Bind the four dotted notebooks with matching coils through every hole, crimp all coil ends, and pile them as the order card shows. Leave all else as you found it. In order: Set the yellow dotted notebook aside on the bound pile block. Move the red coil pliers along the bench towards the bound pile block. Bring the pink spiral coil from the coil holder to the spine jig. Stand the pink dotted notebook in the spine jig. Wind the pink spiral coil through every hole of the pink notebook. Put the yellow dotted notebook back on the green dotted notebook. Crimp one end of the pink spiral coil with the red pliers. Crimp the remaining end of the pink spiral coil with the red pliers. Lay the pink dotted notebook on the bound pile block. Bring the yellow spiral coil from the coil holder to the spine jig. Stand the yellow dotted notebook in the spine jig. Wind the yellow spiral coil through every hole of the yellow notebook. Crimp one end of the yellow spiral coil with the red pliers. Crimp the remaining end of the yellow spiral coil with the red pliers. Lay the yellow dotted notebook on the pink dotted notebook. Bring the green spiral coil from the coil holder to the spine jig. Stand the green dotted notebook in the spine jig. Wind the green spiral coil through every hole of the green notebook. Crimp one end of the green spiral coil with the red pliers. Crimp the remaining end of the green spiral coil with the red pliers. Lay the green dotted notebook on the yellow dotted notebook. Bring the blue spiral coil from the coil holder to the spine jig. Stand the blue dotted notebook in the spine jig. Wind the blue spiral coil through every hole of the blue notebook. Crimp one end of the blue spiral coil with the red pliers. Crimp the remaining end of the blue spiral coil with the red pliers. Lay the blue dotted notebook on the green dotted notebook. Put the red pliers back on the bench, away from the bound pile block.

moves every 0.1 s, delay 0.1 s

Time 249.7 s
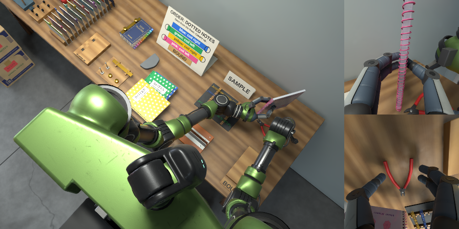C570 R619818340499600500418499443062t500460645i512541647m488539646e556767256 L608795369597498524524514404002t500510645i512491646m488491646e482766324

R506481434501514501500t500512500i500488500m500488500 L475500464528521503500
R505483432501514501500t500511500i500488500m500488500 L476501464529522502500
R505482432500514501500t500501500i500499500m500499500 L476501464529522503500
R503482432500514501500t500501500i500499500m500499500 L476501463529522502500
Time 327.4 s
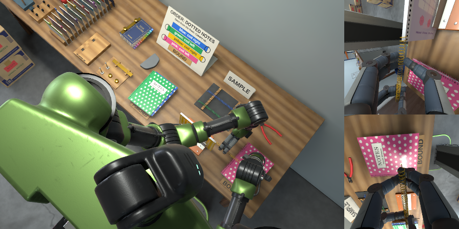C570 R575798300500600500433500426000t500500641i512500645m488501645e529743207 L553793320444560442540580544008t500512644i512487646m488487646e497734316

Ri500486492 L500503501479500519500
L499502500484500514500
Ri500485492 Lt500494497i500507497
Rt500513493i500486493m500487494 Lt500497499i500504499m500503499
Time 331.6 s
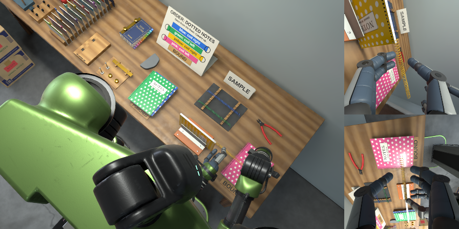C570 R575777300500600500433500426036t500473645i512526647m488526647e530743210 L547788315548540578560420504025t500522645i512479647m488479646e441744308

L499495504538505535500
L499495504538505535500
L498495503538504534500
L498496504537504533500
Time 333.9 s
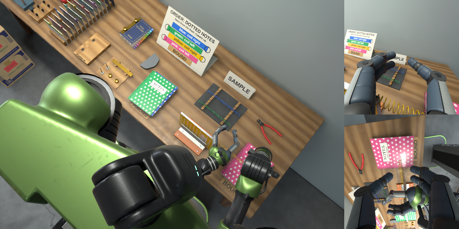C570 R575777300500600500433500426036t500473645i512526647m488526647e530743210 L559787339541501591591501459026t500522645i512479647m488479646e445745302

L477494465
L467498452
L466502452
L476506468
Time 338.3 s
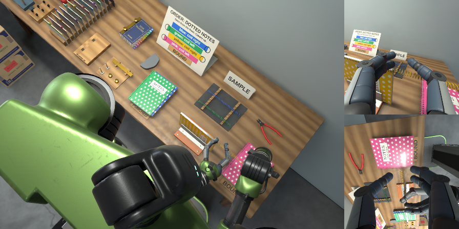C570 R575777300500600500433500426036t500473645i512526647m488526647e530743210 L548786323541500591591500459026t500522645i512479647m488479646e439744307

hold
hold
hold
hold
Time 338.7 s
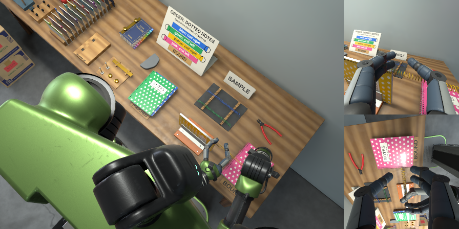C570 R575777300500600500433500426036t500473645i512526647m488526647e530743210 L548786323541500591591500459026t500522645i512479647m488479646e439744307

hold
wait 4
L501503500
L503506504
L513505518
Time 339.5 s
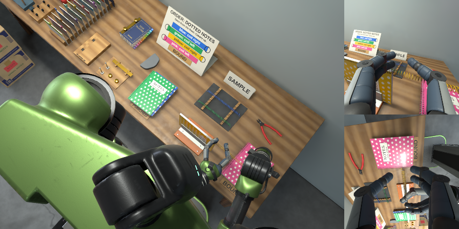C570 R575777300500600500433500426036t500473645i512526647m488526647e530743210 L548786323541500591591500459026t500522645i512479647m488479646e439744307

L522502533
L530500545
L530499547
L521496534
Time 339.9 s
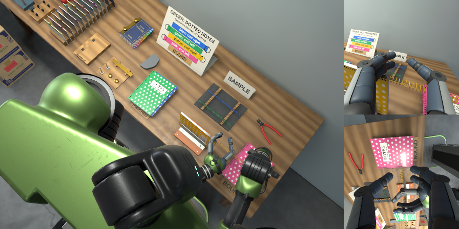C570 R575776300500600500433500426036t500473645i512526647m488526647e530743210 L556787333541500591591500459025t500522645i512479647m488479646e443745302

L509493514
L491493487
L477495466501500499500
L467499453
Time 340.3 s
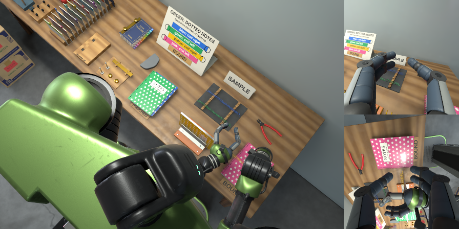C570 R575777300500600500433500426036t500473645i512526647m488526647e530743210 L558785337541501591591500459026t500522645i512479647m488479646e442745303

L467502452
R499499499 L476506467
L491507487
L508506513
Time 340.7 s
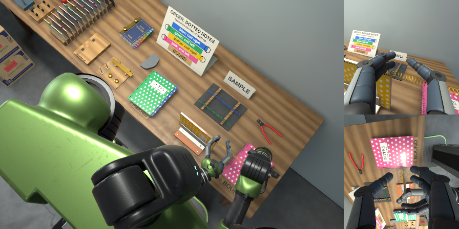C570 R575776300500600500433500426036t500473645i512526647m488526647e530743210 L549786323541500591591500459026t500522645i512479647m488479646e440744307

L522502532
L530500545
L531499547
L522496534
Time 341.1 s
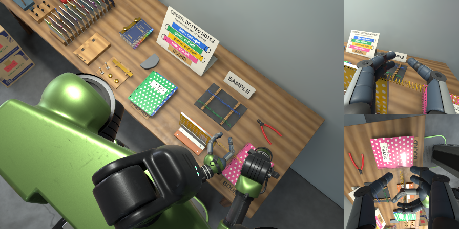C570 R575776300500600500433500426036t500473645i512526647m488526647e530743210 L555787333541499591591500459026t500522645i512479647m488479646e444745302

L509493514
L491493487
L477495466
L468499453
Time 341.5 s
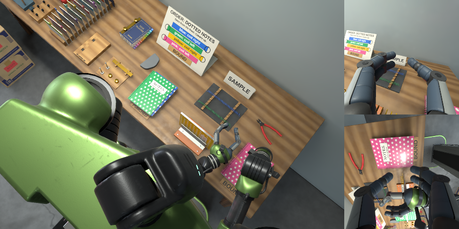C570 R575777300500600500433500426036t500473645i512526647m488526647e530743210 L558785337541500591591500459026t500522645i512479647m488479646e442745303

L467502452
L476506468
L490507488
L509506514
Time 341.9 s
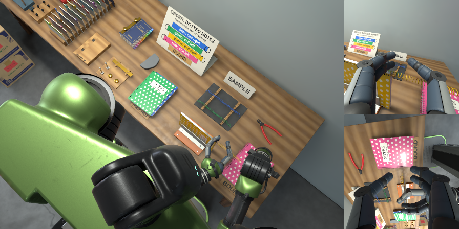C570 R575776300500600500433500426036t500473645i512526647m488526647e530743210 L549786323541500591591500459026t500522645i512479647m488479646e439744307

L522502532
L530500544
L530499546
L522496534
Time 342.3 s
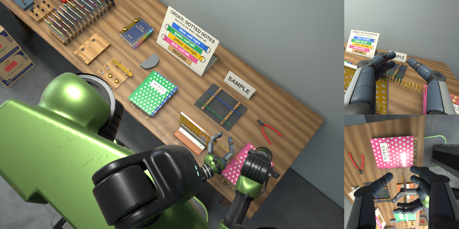C570 R575776300500600500433500426036t500473645i512526647m488526647e530743210 L555787333541499591591500459026t500522645i512479647m488479646e444745302

L509493515
L491493487
L477495466
L468499453
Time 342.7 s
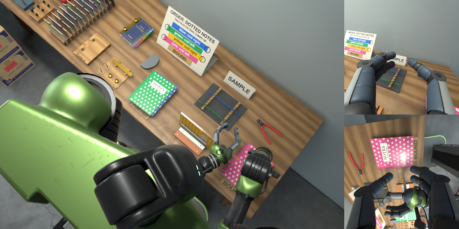C570 R575777300500600500433500426036t500473645i512526647m488526647e530743210 L558785337541500591591500459026t500522645i512479647m488479646e442745303

L467502452
L476506467
L491507487
L509506513
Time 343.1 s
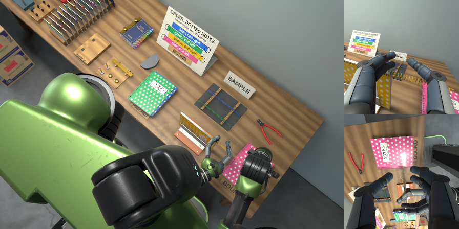C570 R575776300500600500433500426036t500473645i512526647m488526647e530743210 L549786323541500591591500459026t500522645i512479647m488479646e440744307

L522502533
L530500545
L530499547
L521496533
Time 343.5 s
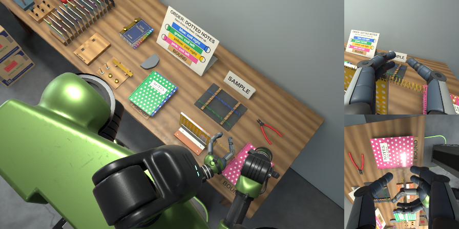C570 R575776300500600500433500426036t500473645i512526647m488526647e530743210 L556787333541499591591500459026t500522645i512479647m488479646e444745302

L509493514
L491493487
L477495466
L467499453
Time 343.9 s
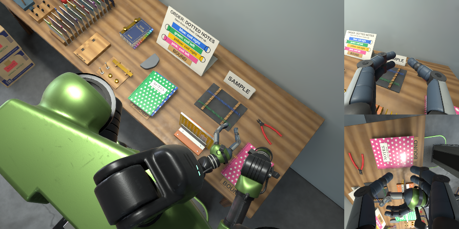C570 R575777300500600500433500426036t500473645i512526647m488526647e530743210 L558785337541500591591500459026t500522645i512479647m488479646e442745303

L467502452
L476502466
L487501482
hold
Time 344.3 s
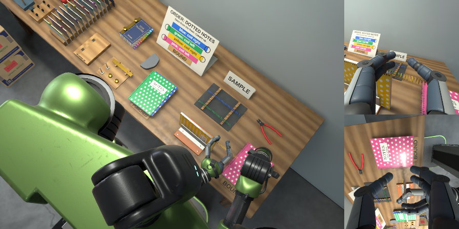C570 R575776300500600500433500426036t500473645i512526647m488526647e530743210 L549786323541500591591500459026t500522645i512479647m488479646e439744307

hold
hold
hold
hold
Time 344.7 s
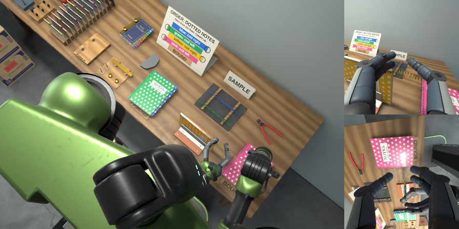C570 R575776300500600500433500426036t500473645i512526647m488526647e530743210 L548786323541500591591500459026t500522645i512479647m488479646e439744307

hold
hold
hold
hold
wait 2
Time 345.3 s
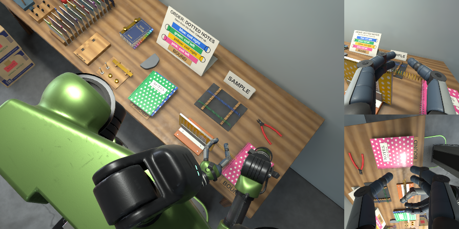C570 R575776300500600500433500426036t500473645i512526647m488526647e530743210 L548786322541500591591500459026t500522645i512479647m488479646e439744307

hold
L501503501
L503506505499501500500
L512506519
L522503534
L530501545500500500500
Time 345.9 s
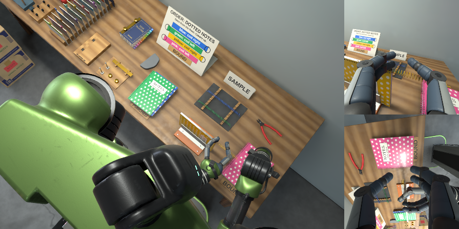C570 R575776300500600500433500426036t500473645i512526647m488526647e530743210 L551787327542500591591500458025t500522645i512479647m488479646e440744305

L531499547
L522497534
L509494515
L491494487
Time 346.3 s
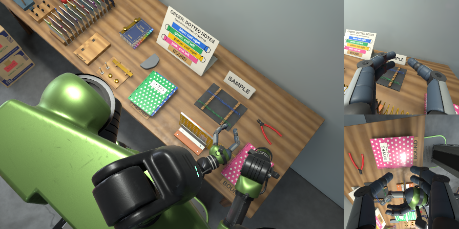C570 R575777300500600500433500426036t500473645i512526647m488526647e530743210 L560786340541500591591500459026t500522645i512479647m488479646e445745302

L477495466
L467498453
L467501452
L476505467
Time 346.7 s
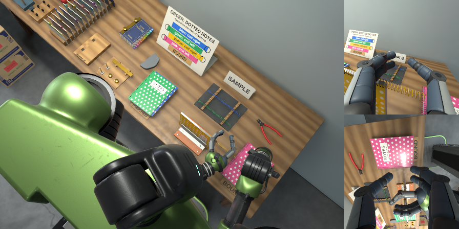C570 R575776300500600500433500426036t500473645i512526647m488526647e530743210 L551785327542500591591500458025t500522645i512479647m488479646e439744305

L491507487
L509506514
L523503533
L530501545
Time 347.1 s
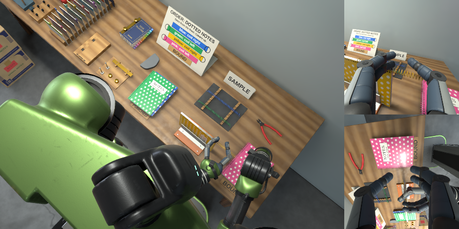C570 R575776300500600500433500426036t500473645i512526647m488526647e530743210 L552787327542500591591500458026t500522645i512479647m488479646e440745305

L530499546
L521497534
L509494515
L492494488
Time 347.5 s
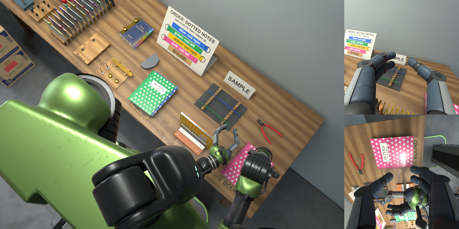C570 R575777300500600500433500426036t500473645i512526647m488526647e530743210 L559786340541500591591500459026t500522645i512479647m488479646e444745302

L477495466
L467498453
L466501452
L477505467
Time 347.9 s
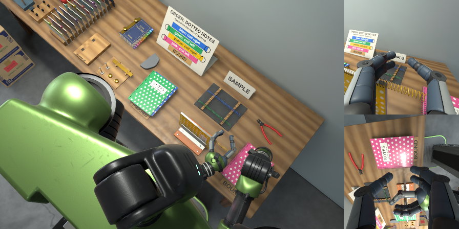C570 R575776300500600500433500426036t500473645i512526647m488526647e530743210 L551785327542500591591500458026t500522645i512479647m488479646e439744305

L491507487
L509506514
L522503533
L530501545
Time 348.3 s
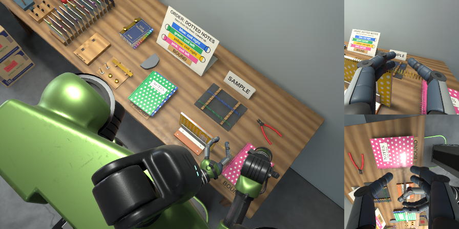C570 R575776300500600500433500426036t500473645i512526647m488526647e530743210 L551787327542500591591500458026t500522645i512479647m488479646e440745305

L531499546
L522497534
L509494515
L491493488
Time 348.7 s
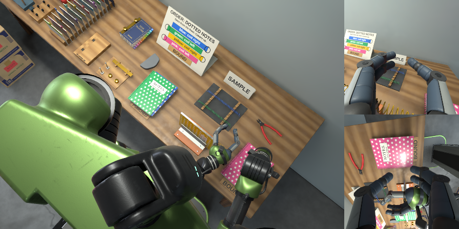C570 R575777300500600500433500426036t500473645i512526647m488526647e530743210 L559786340541500591591500459026t500522645i512479647m488479646e444745302

L477494466
L468499453
L467502452
L477506467
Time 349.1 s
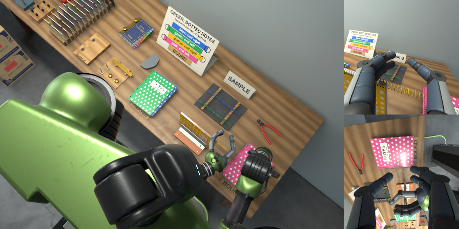C570 R575776300500600500433500426036t500473645i512526647m488526647e530743210 L551785327542500591591500458026t500522645i512479647m488479646e439744305

L491507488
L509506514
L522502533
L530500544
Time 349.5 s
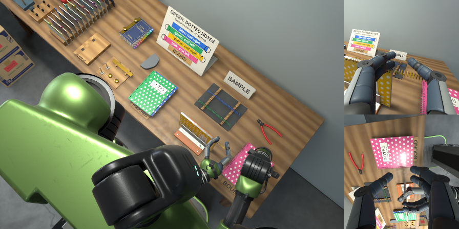C570 R575776300500600500433500426036t500473645i512526647m488526647e530743210 L552787327542500591591500458026t500522645i512479647m488479646e440745305

L531499546
L522497534
L509494515
L491494488
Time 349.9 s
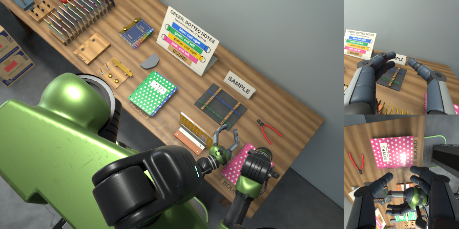C570 R575777300500600500433500426036t500473645i512526647m488526647e530743210 L559786339541500591591500459026t500522645i512479647m488479646e445745302

L477495467
L467499453
L467500452
L475502466
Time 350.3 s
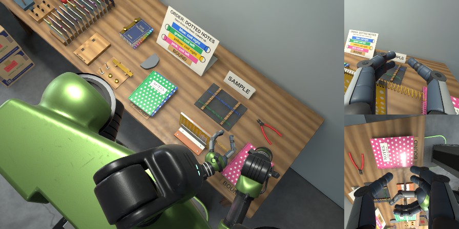C570 R575776300500600500433500426036t500473645i512526647m488526647e530743210 L551785327542500591591500458026t500522645i512479647m488479646e439744305

L487501482
hold
hold
hold
